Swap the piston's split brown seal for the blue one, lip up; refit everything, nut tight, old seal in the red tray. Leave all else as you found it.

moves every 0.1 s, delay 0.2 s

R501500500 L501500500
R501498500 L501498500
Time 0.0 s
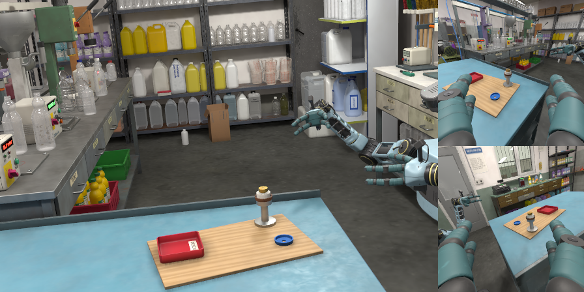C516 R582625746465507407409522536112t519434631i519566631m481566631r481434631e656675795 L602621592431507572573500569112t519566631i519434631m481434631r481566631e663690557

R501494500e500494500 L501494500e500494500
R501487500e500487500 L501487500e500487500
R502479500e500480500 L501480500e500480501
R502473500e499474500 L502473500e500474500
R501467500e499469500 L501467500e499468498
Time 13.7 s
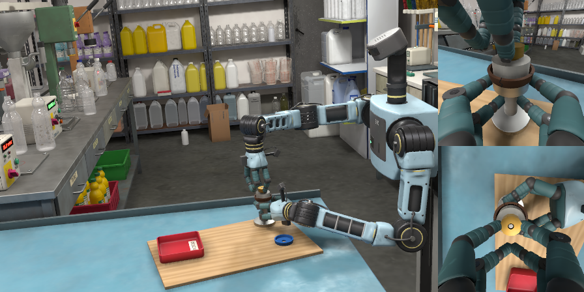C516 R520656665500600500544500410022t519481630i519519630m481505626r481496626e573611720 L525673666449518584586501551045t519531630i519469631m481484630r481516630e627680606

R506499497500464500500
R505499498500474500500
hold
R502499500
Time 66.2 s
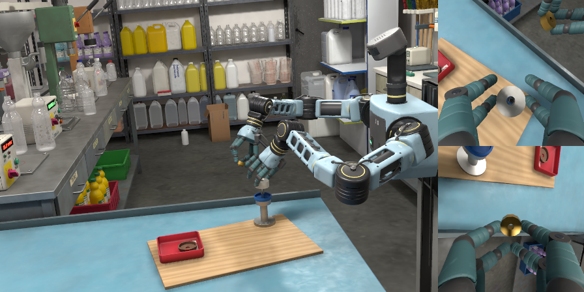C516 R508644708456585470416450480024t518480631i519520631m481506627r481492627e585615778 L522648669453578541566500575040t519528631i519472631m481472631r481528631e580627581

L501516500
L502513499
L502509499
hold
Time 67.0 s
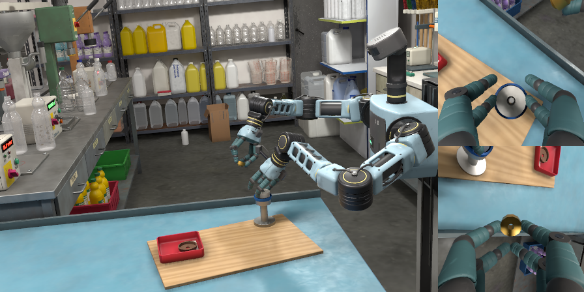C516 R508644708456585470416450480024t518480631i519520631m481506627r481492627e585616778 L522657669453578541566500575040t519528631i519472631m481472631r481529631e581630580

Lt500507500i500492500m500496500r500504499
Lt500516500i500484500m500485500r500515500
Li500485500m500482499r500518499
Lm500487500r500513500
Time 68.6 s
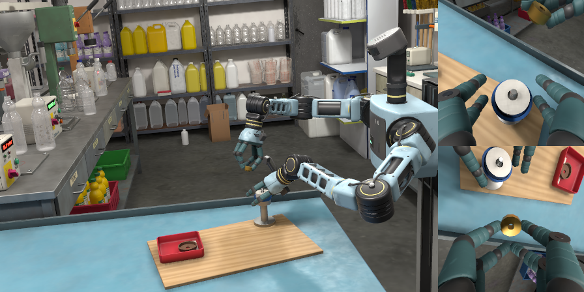C516 R514644692476595480414470459024t518480631i519520631m481506627r481492627e575610760 L523664668447556564576497565072t519544631i519456631m481455631r481544631e594637569

R514501458512488488500 L505519498518510515500e511496490
R513504458512488488500 L504518499518509514500
R512507462511489489500 L502515497516507513500t500494500i500505500m500504500r500495500
R509512473508492492500 L500511494512504510500e480468503
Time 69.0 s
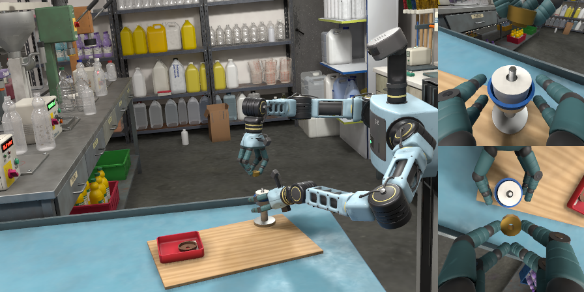C516 R519645678493599493418490444024t518480631i519520631m481506627r481492627e571606739 L525670668448532579584498555072t519544631i519456631m481455631r481544631e599636565

R506515485 L501507495508503507500i500505500m500504500r500495500e485478504
R504512495 Lt500495500i500505500m500504500r500495500
Lt500495500i500505500m500504500r500495500
Lt500495500i500505500m500505500r500495500
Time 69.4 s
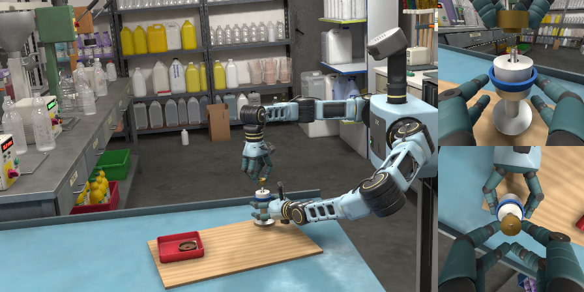C516 R521649671500600500422500438024t518480631i519520631m481506627r481492627e572606728 L524673666449518584586500552061t519538631i519461631m481459631r481539631e594628566

L502500501t500495500i500505500m500505500r500495500
Lt499500500i500505500m500505500r500495500
Lt500501500i500505500m500505500r500495500
Li500505500m500505500r500495500
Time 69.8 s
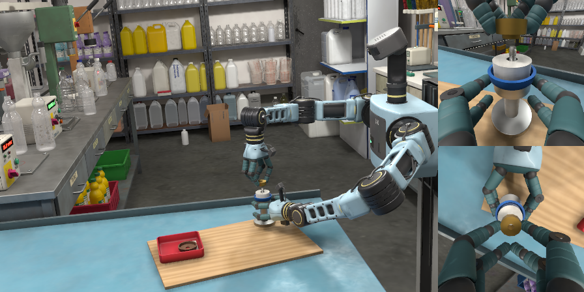C516 R521650671500600500422500438024t518480631i519520631m481506627r481492627e572606728 L525673666450517585586500551052t519534631i519466631m481464631r481534631e594628566

Li500505500m500505500r500495500
Li500501500m500505500r500495500
Lm500505500r500495500
Lm500506500r500495500
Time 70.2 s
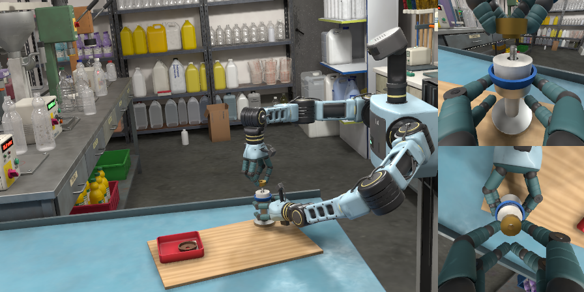C516 R521650671500600500422500438024t518480631i519520631m481506627r481492627e572607728 L524673666450517585586500551050t519536631i519470631m481470631r481528631e594628566

Lm500506500r500495500
Lm500506500r500495500
Lm500506500r500495500
Lm500506500r500495500
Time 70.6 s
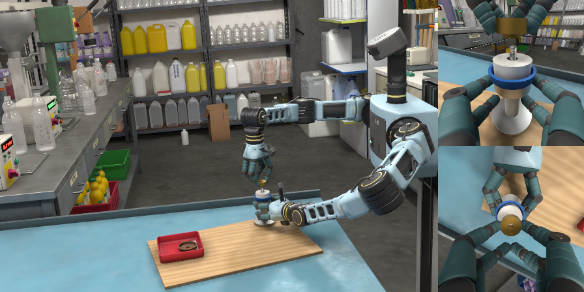C516 R521650671500600500422500438024t518480631i519520631m481506627r481492627e572607728 L524673666450517585586500551050t519535631i519469631m481476631r481523631e594628566

Lm500506500r500498500
Lm500506500r500501500
Lm500506500r500501500
R502499502 L502499502t500495499i500508498m500508497r500491497
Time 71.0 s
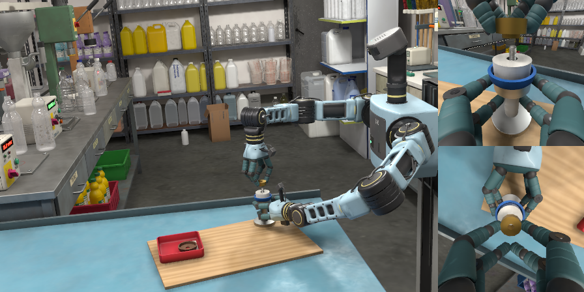C516 R521650671500600500422500438024t518480631i519520631m481506627r481492627e572607728 L524673666450517585586500551051t519535631i519469631m481483632r481522631e594628566

R502499503 L502499502t500484497i500524493m500522489r500476490
Lt500475493i500536486m500533480r500465482
Lt500474492i500539483m500536477r500463479
Lt500475493m500535478r500464480
hold
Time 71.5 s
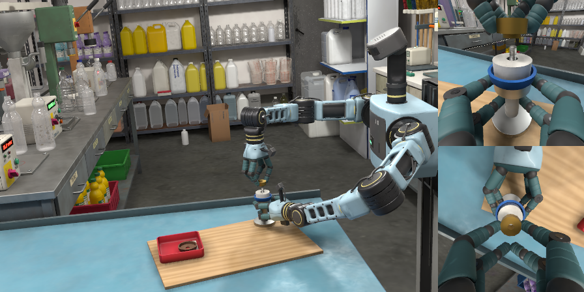C516 R521650671500600500422500438024t518480631i519520631m481506627r481492627e572607728 L524673666450518585586500551045t519532630i519471631m481485631r481519630e594628566

hold
R502501501500497500500
R503502500501494500500
R503504500501493500500
R502505500
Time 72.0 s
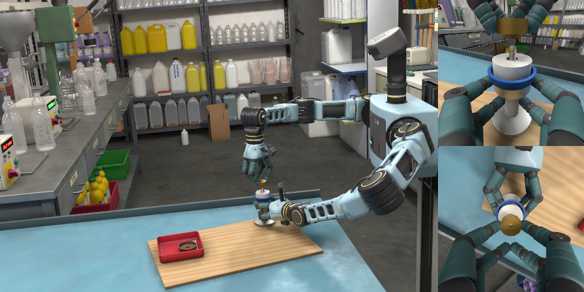C516 R521650671500600500423500436024t518480631i519520631m481506627r481492627e572607728 L524673666450518585586500551045t519532630i519471631m481485631r481519630e594628566

R502505501500497500500
R501505501
R501505501
R501506501
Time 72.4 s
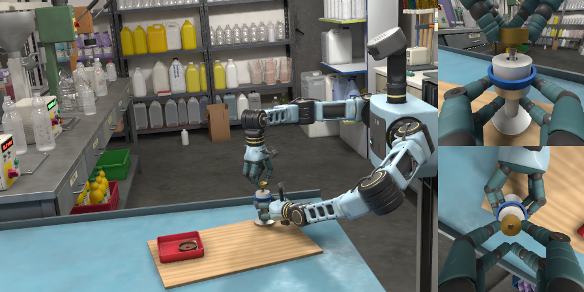C516 R521652671500600500426500432024t518480631i519520631m481506627r481492627e572608728 L525673666450518585586500551045t519532630i519471631m481485631r481519630e594628566

R502506501
R502505501
R502505501
R501505501
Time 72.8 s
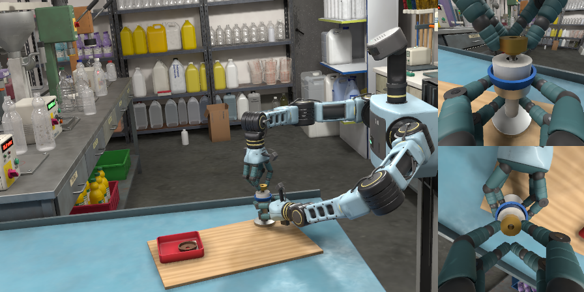C516 R521654671500600500427500432024t518480631i519520631m481506627r481492627e572609728 L525673666450518585586500551045t519532630i519471631m481485631r481519630e594628566

R502504501
R502503502
R501499501 L501499501500500500500
R501499501
hold
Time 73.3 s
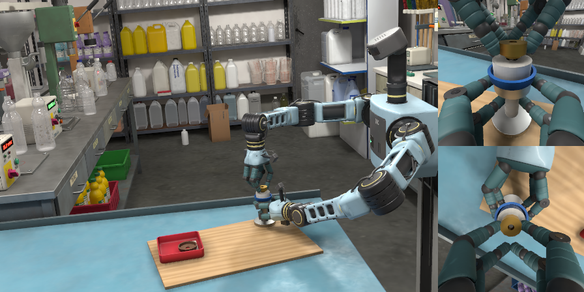C516 R521655671500600500427500432024t518480631i519520631m481506627r481492627e571609728 L525673666450518585586500551045t519532630i519471631m481485631r481519630e594628566

hold
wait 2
R505500503500523500500t500510497i501483494m500497499r500503499
R508500505500547500500t500511497i501482493m500496498r500504498
R511500505500564500500i501481493r500505498
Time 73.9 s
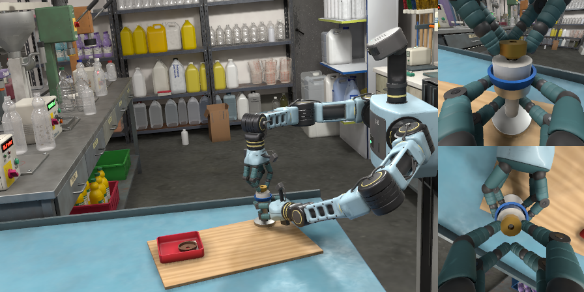C516 R521655671500600500426500433024t518480631i519520631m481506627r481492627e571609729 L525673666450518585586500551045t519532630i519471631m481485631r481519630e594628566

R513500504500570500500
R513500501500572500500
R513500499500573500500
R512500496500574500500
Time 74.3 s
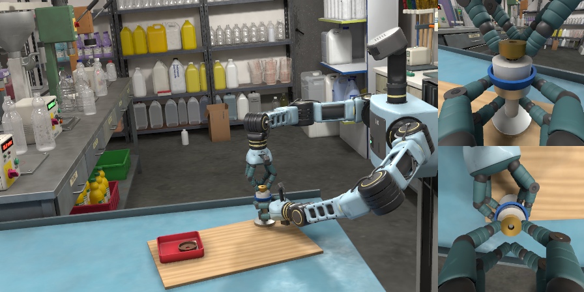C516 R524655672500600500400500496024t518480631i519520631m481505627r481493627e571610733 L525673666450518585586500551045t519532630i519471631m481485631r481519630e594628566

R511500495500574500500
R510500493500573500500
R508500491500573500500
R505500490500573500500
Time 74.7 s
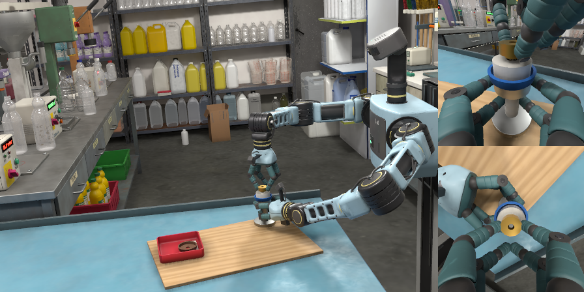C516 R528655671500600500431500572024t518480631i519520631m481505627r481493627e571610733 L525673666450518585586500551045t519532630i519471631m481485631r481519630e594628566

R503500489500573500500
R501500489500573500500
R498500490500573500500
R496501491500573500500e501504482
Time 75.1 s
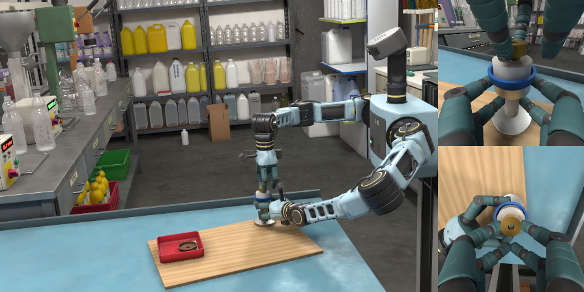C516 R529655667500600500507500600024t518480631i519520631m481505627r481493627e571610730 L525673666450518585586500551045t519532630i519471631m481485631r481519630e594628566

R494500492500573500500
R493500494500573500500
R491500496500573500500
R491501499500573500500
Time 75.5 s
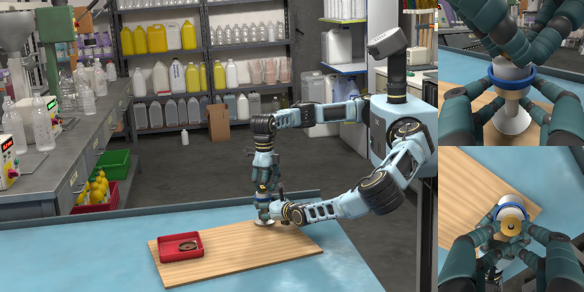C516 R527655664500600500579500562024t518480631i519520631m481505627r481493627e572611725 L525673666450518585586500551045t519532630i519471631m481485631r481519630e594628566

R490501501500573501500
R490500503500573501500
R491500505500573500500
R492500508500573500500
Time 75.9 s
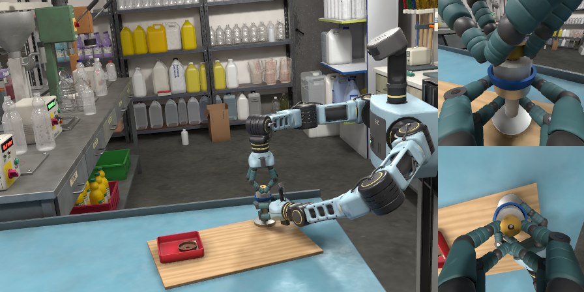C516 R524655663500600500599500483024t518480631i519520631m481505627r481493627e573610721 L525673666450518585586500551045t519532630i519471631m481485631r481519630e594628566

R494500510500574500500
R496500511500574500500
R498500512500573500500
R500500513500573500500
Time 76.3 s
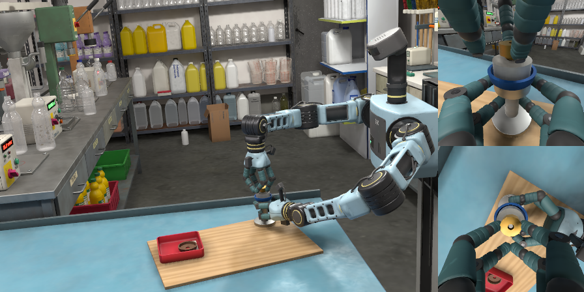C516 R521655665500600500553500415024t518480631i519520631m481505627r481493627e573610721 L525673666450518585586500551045t519532630i519471631m481485631r481519630e594628566

R502500512500569501500
R503500509500550500500
R503500505500528500500t500508497i500486495m500497499r500503499
R502500503500510500500t500503500i500495499m500499500r500501500
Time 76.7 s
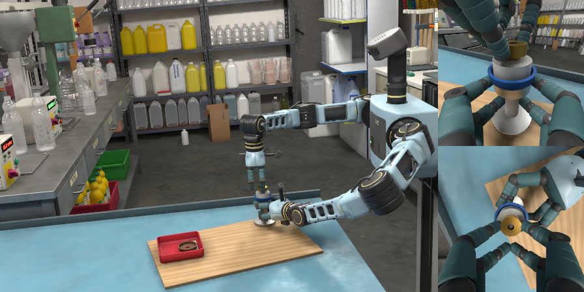C516 R520655669500600500476500403024t518480631i519520631m481505627r481493627e572611725 L525673666450518585586500551045t519532630i519471631m481485631r481519630e594628566

R501499501500498500500t500499500i500501500m500501500r500499500
R501499498500476500500t500497500i500503500m500503500r500497500
R500500494500454500500t500495500i500505500m500505500r500495500
R501500491500438500500t500493499i500506499m500514502r500488502
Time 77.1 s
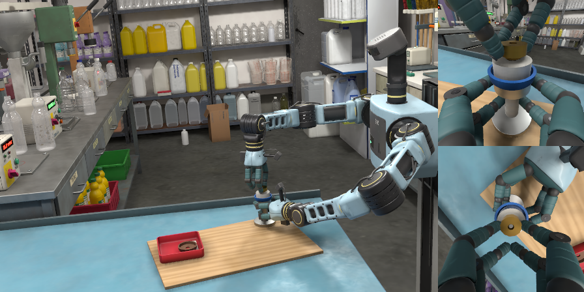C516 R520655669500600500464500407027t518479631i519522631m481506627r481492628e572611725 L525673666450518585586500551045t519532630i519471631m481485631r481519630e594628566

R502499490500431500500t500497500i500505500m500515503r500487503
R505499490500428500500i500501500m500513503r500489503
R507499491499427500500i500499500m500508502r500492502
R509499493499427500500m500505501
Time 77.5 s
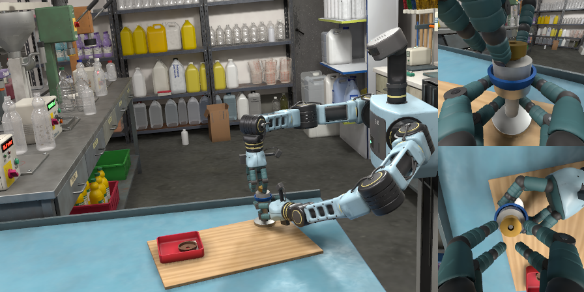C516 R520656666501600500531500405038t518473631i519527631m481519629r481481630e573610721 L525673666450518585586500551045t519532630i519471631m481485631r481519630e594628566

R510499494499427500500
R511499496500427500500
R512499498500427501500
R513500501500427500500
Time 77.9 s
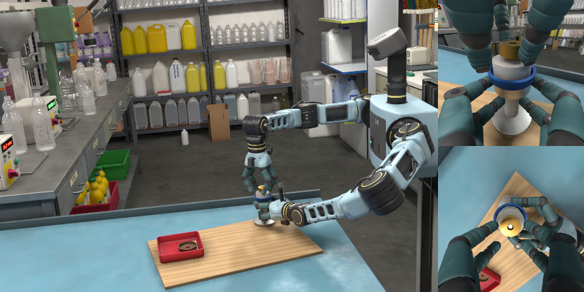C516 R523655663501600500591500459036t518474631i519526631m481525631r481475631e573609721 L525673666450518585586500551045t519532630i519471631m481485631r481519630e594628566

R513500503500427500500e498506511
R512500506500427500500
R511499508500427500500
R509499510500427499500
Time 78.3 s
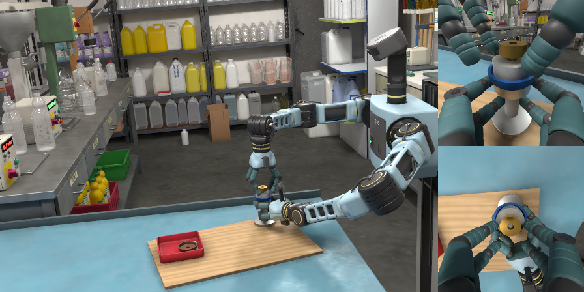C516 R526656663500600501591500540036t518474631i519526631m481525631r481475631e572610725 L525673666450518585586500551045t519532630i519471631m481485631r481519630e594628566

R508499511500427499500
R505499512500428499500
R503499512500428500500
R500500512500427500500
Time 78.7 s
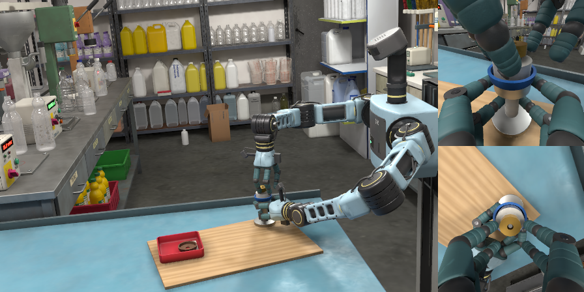C516 R529655666500600501531499595036t518474631i519526631m481525631r481475631e571611730 L525673666450518585586500551045t519532630i519471631m481485631r481519630e594628566

R498500512500427500500
R496500511500427499500
R494499510500427499500
R492499508500427500500
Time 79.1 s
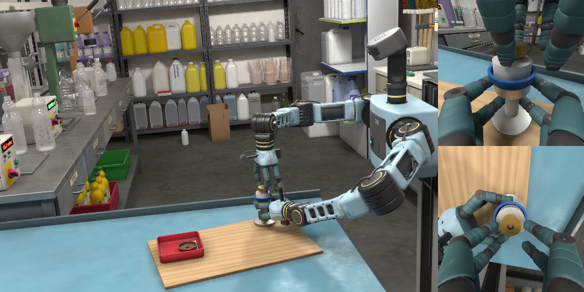C516 R528656670500600501451499587036t518474631i519526631m481525631r481475631e571610733 L525673666450518585586500551045t519532630i519471631m481485631r481519630e594628566

R491499506499427500500
R491499504499427500500
R490499501500427500500t500505500i500494500m500495500r500505500
R490499499500427500500i500490500m500491500
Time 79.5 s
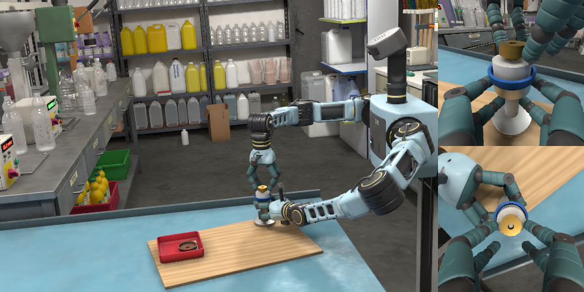C516 R525655672500600500402500522036t518474631i519526631m481525631r481475631e571610733 L525673666450518585586500551045t519532630i519471631m481485631r481519630e594628566

R491499497500431500500t500505500i500495500m500496500
R495500498500450500500t500505500m500496500r500505500
Rt500501499i500501499m500497500r500505500
Rt500502499i500496499m500498500r500502500
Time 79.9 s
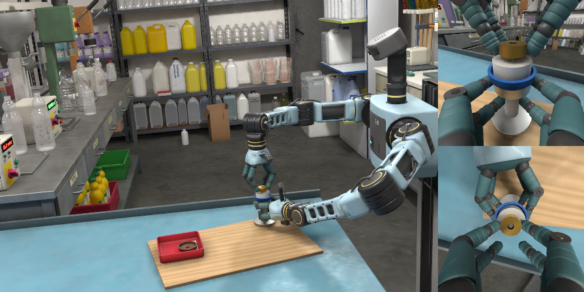C516 R522655671500600500417501445027t518478631i519522632m481519631r481479631e571609729 L525673666450518585586500551045t519532630i519471631m481485631r481519630e594628566

Rt500505498i500488497m500493498r500506498
R501499501t500510497i500482494m500488495r500511495
Rt500511497i500481494m500487495r500513495
Rt500511497i500481494m500490496r500510496
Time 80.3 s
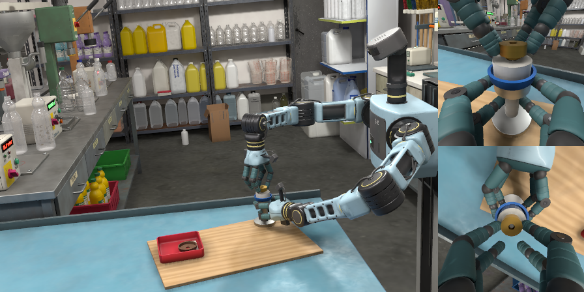C516 R521656671500600500426500433025t518480631i519521631m481515630r481485630e572609729 L525673666450518585586500551045t519532630i519471631m481485631r481519630e594628566

R503499502500512500500
R506499504500534500500m500497499r500503499
R510499505500555500500
R512499504500567500500
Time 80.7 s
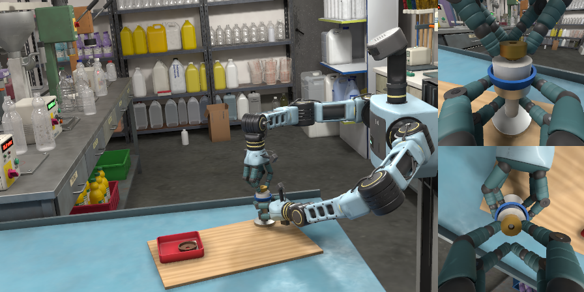C516 R521655671500600500422501438024t518480631i519520631m481506627r481493627e571609729 L524673666450518585586500551045t519532630i519471631m481485631r481519630e594628566

R513500502500571500500
R513500500500572500500
R513500498500573500500e500505505
R512499496500573500500e500507501
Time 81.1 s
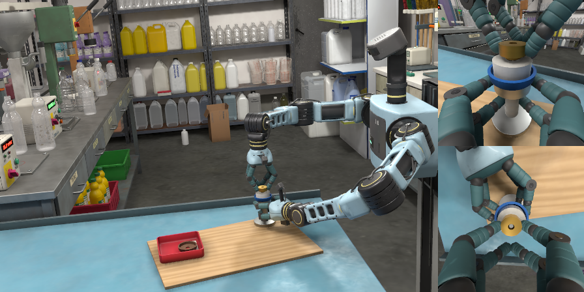C516 R525656672500600500400500507024t518480631i519521631m481506627r481493627e571609733 L525673666450518585586500551045t519532630i519471631m481485631r481519630e594628566

R510499494500573500500e500505497
R508500492500573501500
R506500491500574500500
R504500490500574500500
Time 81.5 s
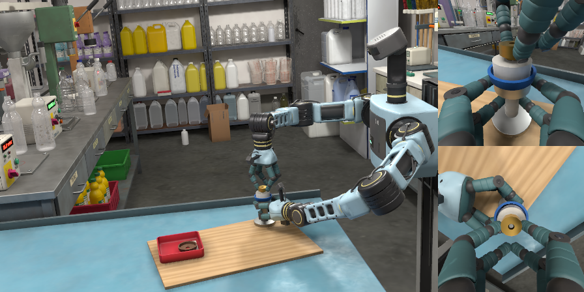C516 R528656670500600500438500578024t518480631i519521631m481506627r481493627e571611733 L525673666450518585586500551045t519532630i519471631m481485631r481519630e594628566

R502499490500573500500
R500499490500573500500
R497500491500573501500
R495500492500573501500
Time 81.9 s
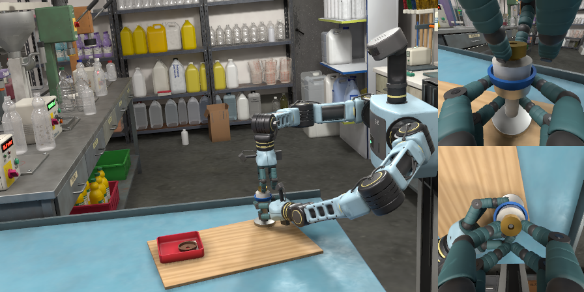C516 R529656667500600500517500599024t518480631i519520631m481506627r481493627e571611729 L525673666450518585586500551045t519532630i519471631m481485631r481519630e594628566

R493500494500573500500
R492499495500573500500
R491499497500574500500
R490500500500574501500 Li500539482m500534479r500465481
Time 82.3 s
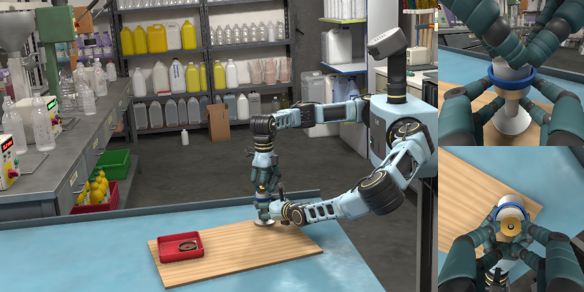C516 R527656664500600500584500553024t518480631i519520631m481506627r481493627e572610724 L525673666450518585586500551045t519532630i519471631m481485631r481519630e594628566

R490500502500573501500
R491499505500573501500
R492499507500573500500
R493500509500573500500
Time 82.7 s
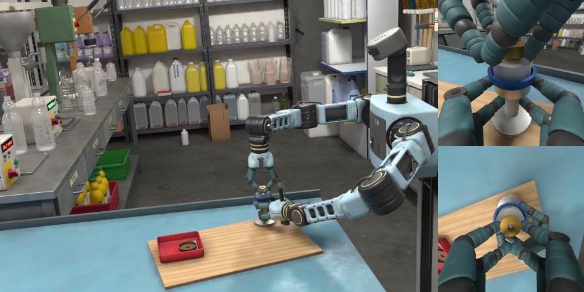C516 R523656663500600500596500473024t518480631i519520631m481506627r481493627e573610721 L525673666450518585586500551045t519532630i519471631m481485631r481519630e594628566

R495500510500573500500
R497499512500573500500
R499499512500573500500e499506508
R501500513500573501500
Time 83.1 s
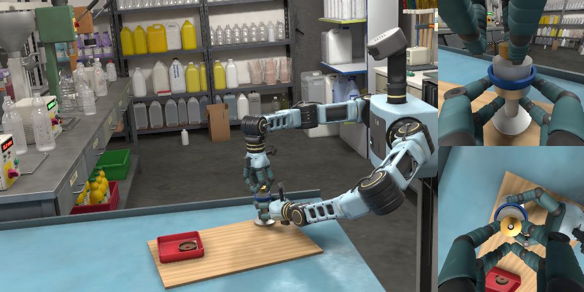C516 R520656666500600500544500410024t518480631i519520631m481506627r481493627e573610721 L525673666450518585586500551045t519532630i519471631m481485631r481519630e594628566

R503500511500561501500
R503500507500539500500
R502499504t500506498i500491497m500499499r500502499
R502499502500505500500t500499500i500499500m500499500r500499500
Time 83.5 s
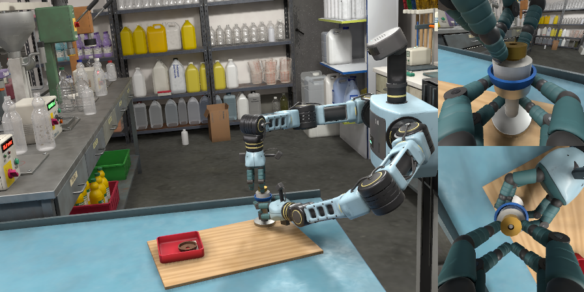C516 R520656669500600500470500405024t518480631i519520631m481506627r481493627e572612725 L525673666450518585586500551045t519532630i519471631m481485631r481519630e594628566

R501499499500488500500t500498500i500502500m500502500r500498500
R500499496500465500500t500496500i500504500m500504500r500496500
R500499492500445500500t500494500i500506500m500512502r500489502
R502499490500433500500t501494500i500505499m500514503r500487503
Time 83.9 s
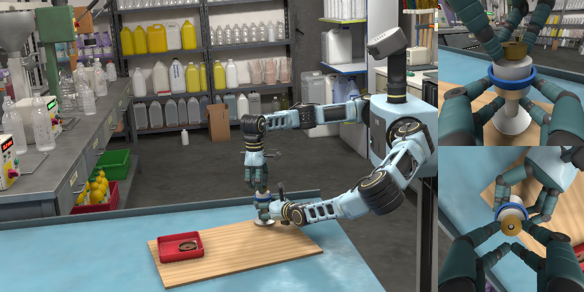C516 R520656669500600500468500405028t518478631i519522632m481507627r481492627e572611724 L525673666450518585586500551045t519532630i519471631m481485631r481519630e594628566

R504500490500428500500t501498500i500502499m500513503r500488503
R506500491500427500500i500500499m500509502r500491502
R508499492500427500500t500502500i500499500m500506502
R510499493499427500500i500499500
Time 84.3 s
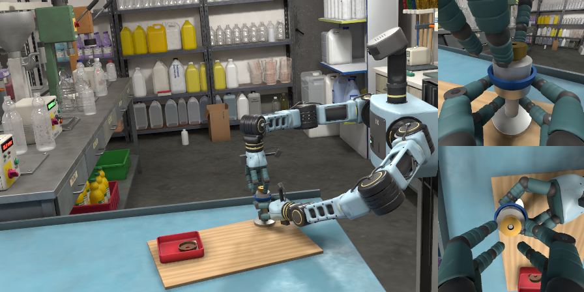C516 R520656666500600500541500409038t519473631i519527631m481521630r481479630e573610721 L525673666450518585586500551045t519532630i519471631m481485631r481519630e594628566

R511499495499427500500r500498501
R512499498500427500500
R512499500500427500500
R513499502500427500500
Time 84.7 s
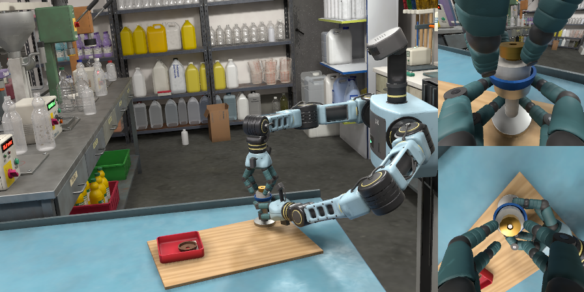C516 R523656663500600500595500469036t519474631i519526631m481525631r481475631e573610721 L525673666450518585586500551045t519532630i519471631m481485631r481519630e594628566

R512500504500427500500
R512500506500427500500
R510500508500428500500
R508499510500428499500
